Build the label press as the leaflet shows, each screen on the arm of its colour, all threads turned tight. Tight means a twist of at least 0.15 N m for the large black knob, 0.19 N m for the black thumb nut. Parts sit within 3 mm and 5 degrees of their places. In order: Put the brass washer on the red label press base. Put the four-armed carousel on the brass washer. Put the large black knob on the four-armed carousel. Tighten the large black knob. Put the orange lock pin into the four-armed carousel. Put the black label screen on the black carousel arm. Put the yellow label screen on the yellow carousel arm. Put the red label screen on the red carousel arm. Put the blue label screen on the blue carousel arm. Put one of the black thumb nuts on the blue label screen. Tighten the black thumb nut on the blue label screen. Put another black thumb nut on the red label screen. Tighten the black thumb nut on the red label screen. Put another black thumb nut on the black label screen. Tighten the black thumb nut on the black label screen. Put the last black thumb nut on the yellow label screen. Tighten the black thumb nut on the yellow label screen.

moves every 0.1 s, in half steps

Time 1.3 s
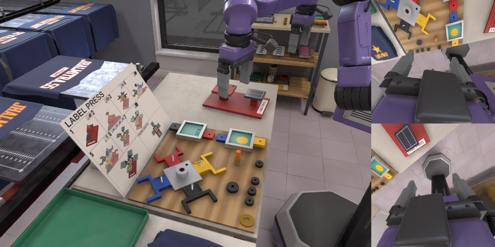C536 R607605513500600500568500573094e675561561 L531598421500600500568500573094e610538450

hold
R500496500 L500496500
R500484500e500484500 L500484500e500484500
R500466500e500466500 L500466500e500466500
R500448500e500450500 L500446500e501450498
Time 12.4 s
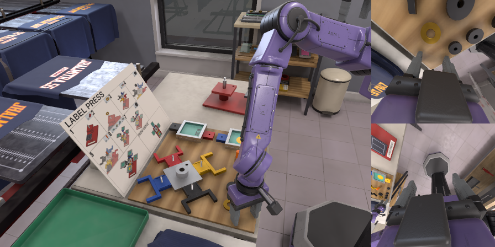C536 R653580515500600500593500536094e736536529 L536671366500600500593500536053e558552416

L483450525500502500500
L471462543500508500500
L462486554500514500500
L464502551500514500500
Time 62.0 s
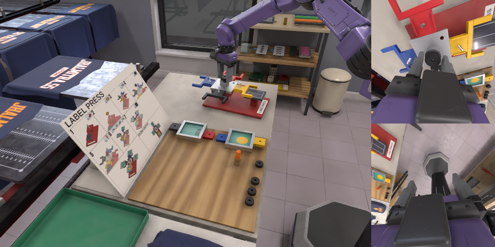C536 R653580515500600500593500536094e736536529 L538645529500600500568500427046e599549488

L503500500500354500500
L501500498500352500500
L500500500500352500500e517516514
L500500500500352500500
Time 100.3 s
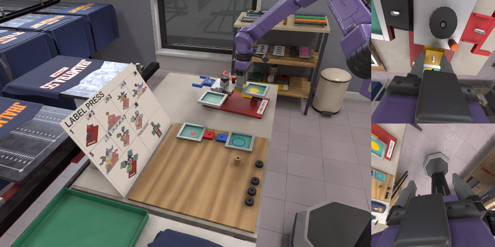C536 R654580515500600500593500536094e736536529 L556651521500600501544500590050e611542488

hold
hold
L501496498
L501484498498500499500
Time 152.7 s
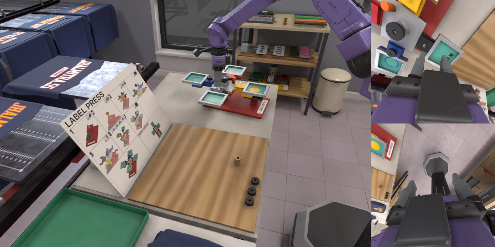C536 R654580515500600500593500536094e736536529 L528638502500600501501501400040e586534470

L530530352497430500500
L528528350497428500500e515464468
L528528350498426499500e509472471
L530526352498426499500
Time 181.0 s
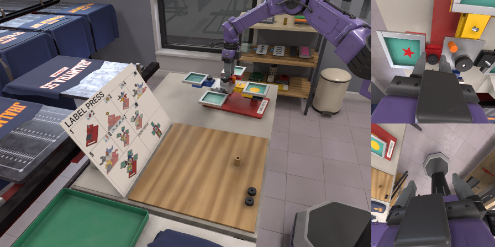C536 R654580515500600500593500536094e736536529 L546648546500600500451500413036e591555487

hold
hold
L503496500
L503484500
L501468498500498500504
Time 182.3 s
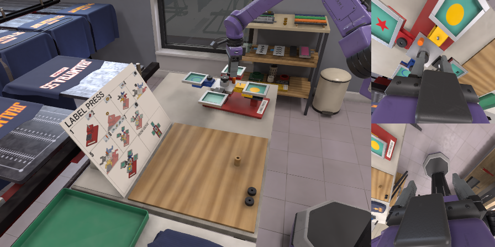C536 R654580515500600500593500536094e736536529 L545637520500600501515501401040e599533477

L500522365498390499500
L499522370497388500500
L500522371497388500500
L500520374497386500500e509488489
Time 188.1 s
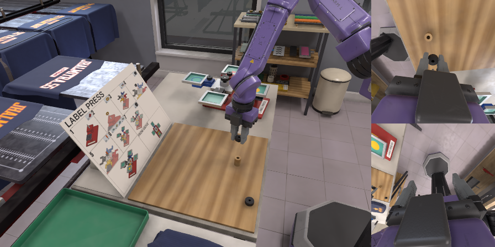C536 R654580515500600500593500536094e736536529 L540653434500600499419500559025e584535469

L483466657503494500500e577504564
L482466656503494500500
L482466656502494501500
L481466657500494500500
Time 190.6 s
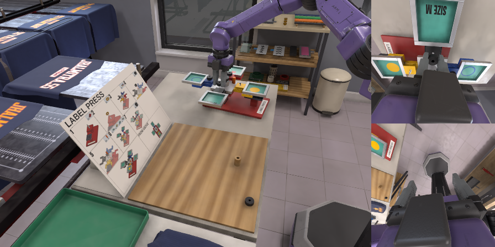C536 R653580515500600500593500536094e736536529 L531643513500600500414500551025e601549489

L500504500500484500500
L500508500500458500500
L500510500500434500500e503516508
L500512500500420500500e505518510
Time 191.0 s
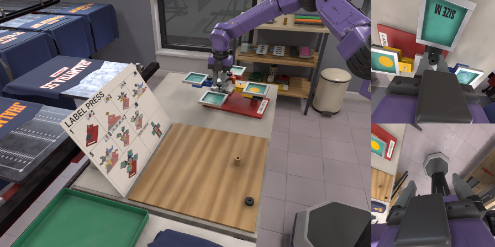C536 R653580515500600500593500536094e736536529 L531645512500600500404500528025e601550490

L500514500500416500500e505518510
L500512500500416500500e501516508
L500512500500430500500e500512506
L501512498500456500500e499510504
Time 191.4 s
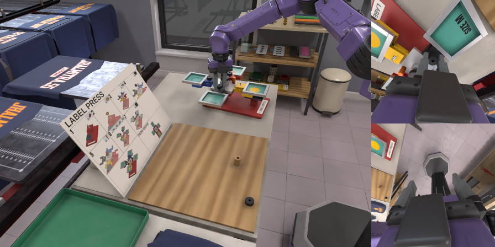C536 R653580515500600500593500536094e736536529 L531647512500600500402500482025e602553491

L500510500e500508503
L500506500500494500500
hold
hold
hold
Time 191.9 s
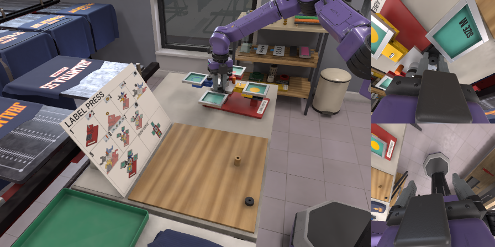C536 R654580515500600500593500536094e736536529 L531648513500600500403500477025e602554491

L500502500500528500500
L500504500500558500500
L500504500500596500500
L500504500500622500500e492492493
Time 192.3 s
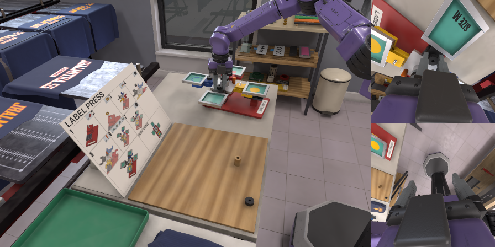C536 R654580515500600500593500536094e736536529 L531648513500600500400500503025e601553491

L500504500500640500500
L500504500500646500500e492492493
L500502500500648500500
L500502500500648500500
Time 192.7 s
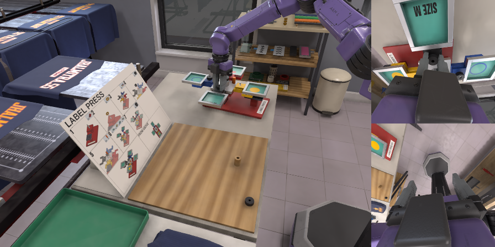C536 R654580515500600500593500536094e736536529 L531648513500600500435500576025e600551489

L500502500500648500500e488488490
L501502498500648500500
L501502498500646500500
L501502498499646502500
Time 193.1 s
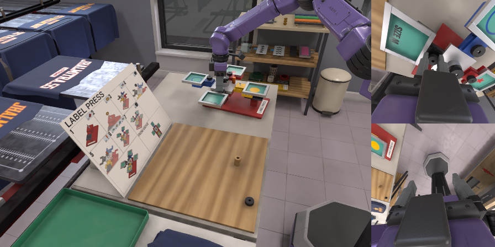C536 R654580515500600500593500536094e736536529 L531648513500600500517500599025e597548487

L501502498500646500500e482486484
L501502498500646500500
L501502498500646500500
L501502498499646502500
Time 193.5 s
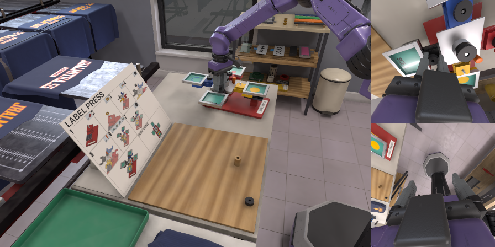C536 R654580515500600500593500536094e736536529 L531648513500600500586500551025e594546484

L501502498500646500500e477486478
L501502498500644500500
L501502498500644500500
L501502498500646500500
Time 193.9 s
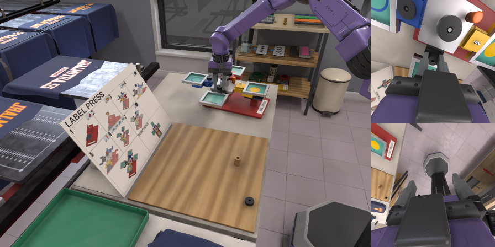C536 R654580515500600500593500536094e736536529 L531648512500600500595500468025e590543480

L501502498500646500500
L501502498500642500500e469490471
L501502498500624500500
L501502498500594500500
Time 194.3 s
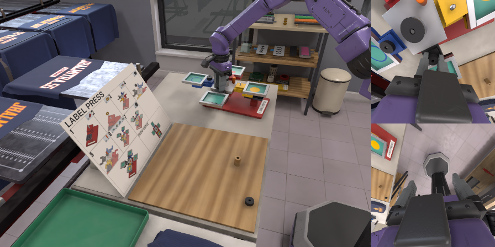C536 R653580515500600500593500536094e736536529 L531648512500600500540500408025e585541474

L501502498500534500500
L500502500500472500510
L498502499500414500509
L498502499500376500500e529512533
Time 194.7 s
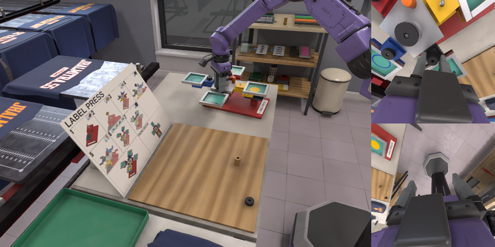C536 R653580515500600500593500536094e736536529 L531648512500600500540500408034e584541474

L500500500500358500500
L502498501500352500500
L502498501500352500500
L500498500500352500500e531518532
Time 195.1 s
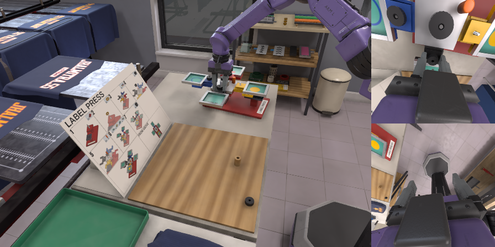C536 R654580515500600500593500536094e736536529 L531648512500600500595500470034e590543480

L500498500500352500500
L500498500500352500500
L500498500500352500500
L500498500500350500500e521518521
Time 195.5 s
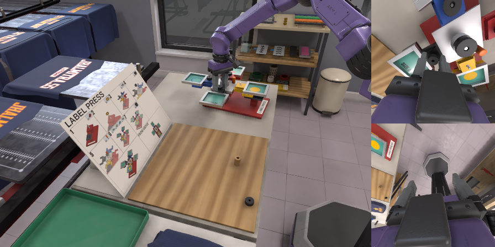C536 R653580515500600500593500536094e736536529 L531648512500600500584500555034e595545484

L500498500501352498500
L500498500501352498500e523518520
L500498500500352500500
L500500500500352500500
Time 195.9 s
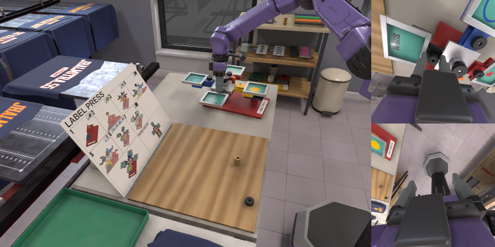C536 R653580515500600500593500536094e736536529 L531648512500600500511500599034e598549488

L502500501500352500500
L500500500500350500500e515516513
L501500498500350500500
L500500500500352500500
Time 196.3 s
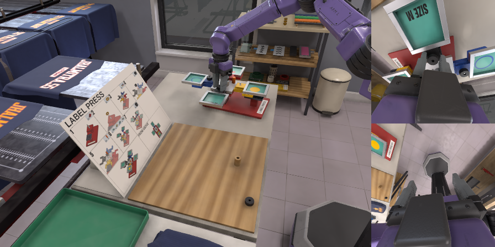C536 R653580515500600500593500536094e736536529 L531648512500600500430500571034e601551490

L500500500500352500500e511514509
L500500500500356500500
L500500500500374500500
L500500500500398500500
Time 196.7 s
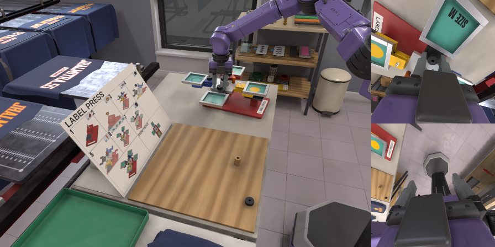C536 R653580515500600500593500536094e736536529 L531648512500600500400500495034e602553491

L500500500500438500500
L500500500500470500500
hold
hold
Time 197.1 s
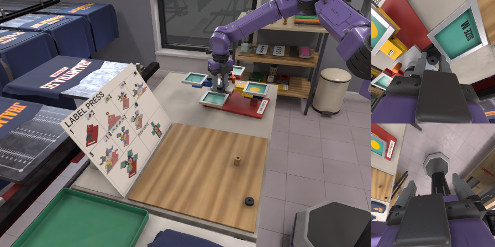C536 R653580515500600500593500536094e736536529 L531648512500600500405500467034e602553491

hold
L501498498500528500466e503502503
L501498498500558500500
L501500498500598500500
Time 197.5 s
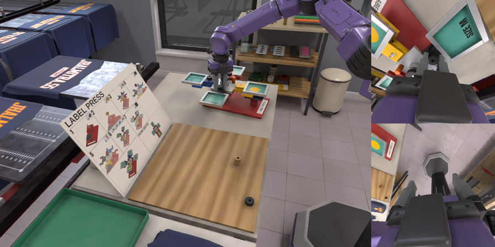C536 R653580515500600500593500536094e736536529 L531648512500600500402500480025e602553491

L500500500500624500500e494492495
L500500500500640500500
L500500500500646500500
L500500500500648500500e489488491
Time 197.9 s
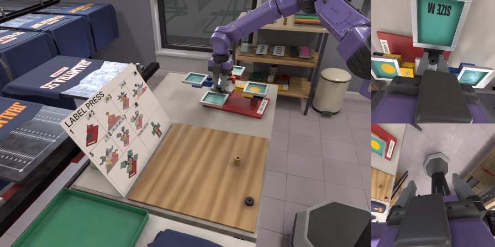C536 R653580515500600500593500536094e736536529 L531648512500600500410500544025e601552490

L500500500500650500500
L500500500500650500500
L500500500500648500500e486486488
L501500498500648500500
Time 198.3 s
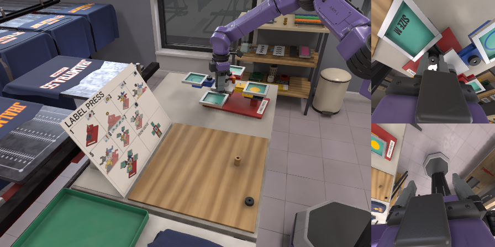C536 R654580515500600500593500536094e736536529 L531648512500600500488500599025e599549488

L501500498500648500500
L501500498500650500500e482484484
L501500498498650499500
L501500498498650499500
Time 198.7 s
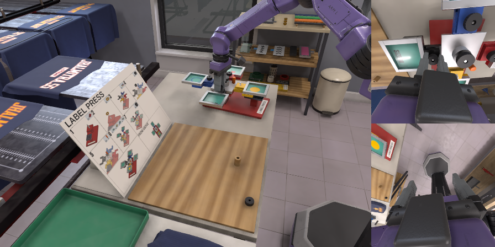C536 R653580515500600500593500536094e736536529 L531648512499600500570500572025e596546485

L501500498498648499500e477484478
L500500500500648500500
L500500500500648500500e476486476
L500500500500648500500
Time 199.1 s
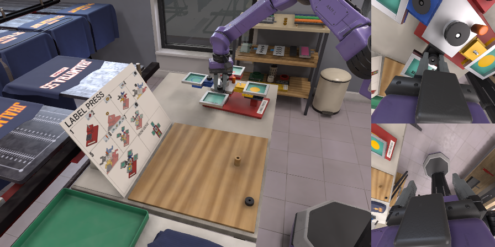C536 R654580515500600500593500536094e736536529 L531648512500600500600500492025e592543481

L498500499500648500500
L498500499500648500500e471486470
L498500499500646500500
L501500498500626500500
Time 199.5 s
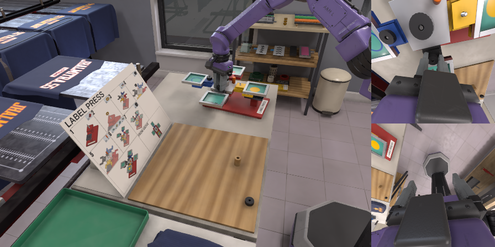C536 R654580515500600500593500536094e736536529 L531648512499600500558500418025e587541476

L501500498500596500500
L501500498500534497500
L500500500500474497510
L501500498498414499509e522508524
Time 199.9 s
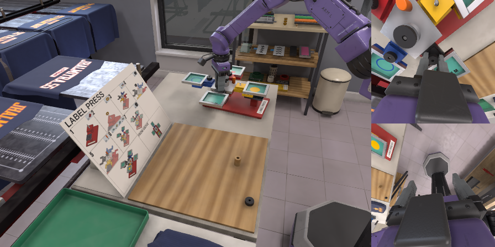C536 R653580515500600500593500536094e736536529 L531648512500600500528500404026e584540474

L500500500500378500500
L500498500500358500500
L500498500500352500500e534514534
L500498500500352500500
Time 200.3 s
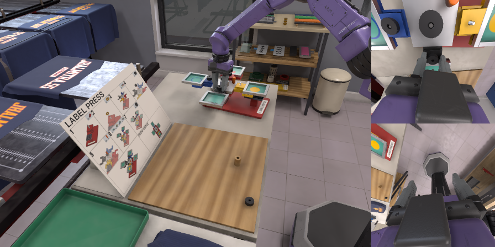C536 R653580515500600500593500536094e736536529 L531648512500600500587500450034e589542479

L500500500500352500500
L500500500500352500500
L500500500500352500500e526520525
L500500500500352500500
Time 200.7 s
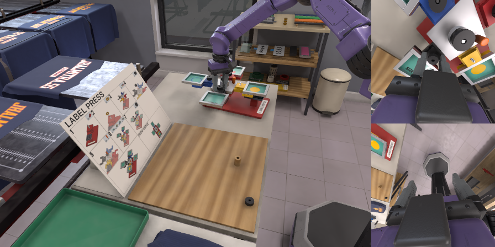C536 R653580515500600500593500536094e736536529 L531648512500600500593500536034e594545483

L500500500500352500500
L500500500500352500500e520518520
L500500500500352500500
L502500501500352500500
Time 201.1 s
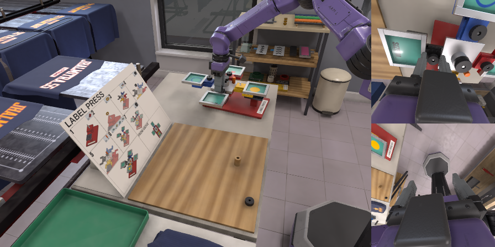C536 R653580515500600500593500536094e736536529 L531648512500600500532500595034e598548487

L500500500500350500500e515518516
L500500500500352500500
L500500500500352500500
L500500500500352500500e514516512
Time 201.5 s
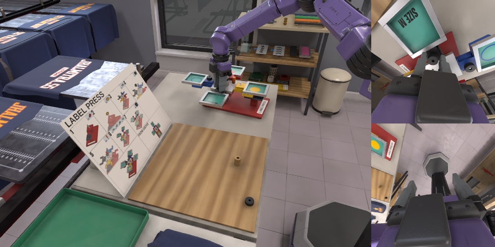C536 R653580515500600500593500536094e736536529 L531648512500600500447500585034e600551489

L501500498500352500500
L500500500500350500500
L500500500500354500500e509512508
L500500500502372501500
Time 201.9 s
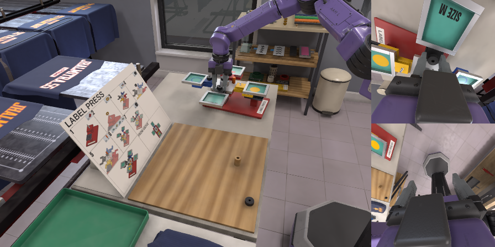C536 R654580515500600500593500536094e736536529 L531648512500600500401500513034e602553491

L500500500500404500500
L500500500500466500500
L500500500500528500466e500500500
L500500500500586500500
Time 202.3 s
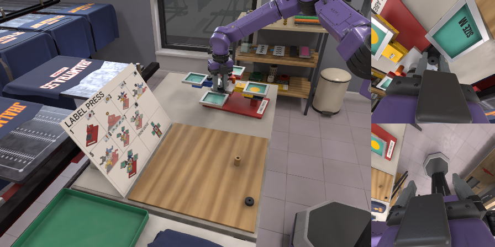C536 R654580515500600500593500536094e736536529 L531648512500600500402500481025e602554491

L500498500500622500500
L500498500500642500500e494488492
L500498500500648500500
L500498500500648500500e494490492
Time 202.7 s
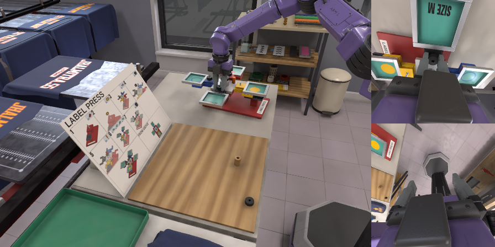C536 R653580515500600500593500536094e736536529 L531648512500600500416500554025e601552490

L501498498500648500500
L501500498501648498500
L501498498501644498500e486484488
L501498498501616498500
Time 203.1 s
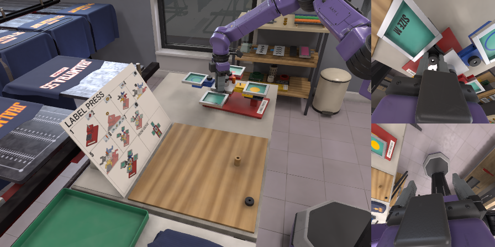C536 R653580515500600500593500536094e736536529 L531648512500600500488500599025e599550488

L501498498500584500500
L500498500500560500500
L500498500500552500500
L500498500500550500500
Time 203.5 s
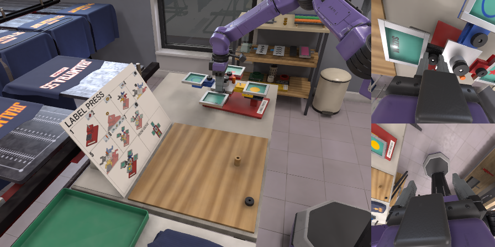C536 R653580515500600500593500536094e736536529 L531648512500600500532500595025e597548487

L501498498500554500500
L501498498500582500500e492492491
L501498498500614500500
L501498498500638500500e485486484
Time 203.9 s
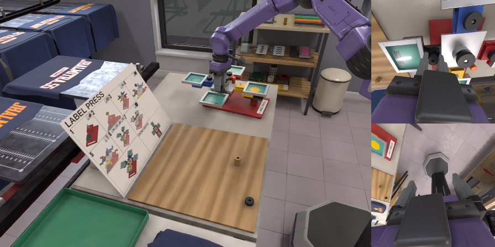C536 R653580516500600500593500536094e736536529 L531648512500600500570500571025e596547486

L501498498500640500500
L500498500500616500500
L500498500500584500500
L500498500500560500500
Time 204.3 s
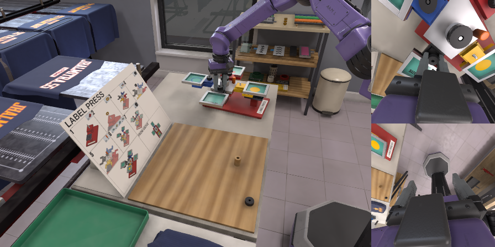C536 R653580515500600500593500536094e736536529 L531648512500600500600500507025e593544483

L500498500500552500500e492496493
L500498500500550500500
L501498498500554500500
L501498498500580500500
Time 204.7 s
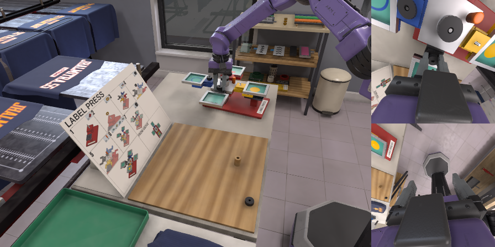C536 R653580515500600500593500536094e736536529 L531648512500600500597500477025e591544481

L500498497501612498500e477488478
L500498497501638498500
L500498497500642500500
L501498498500626500500
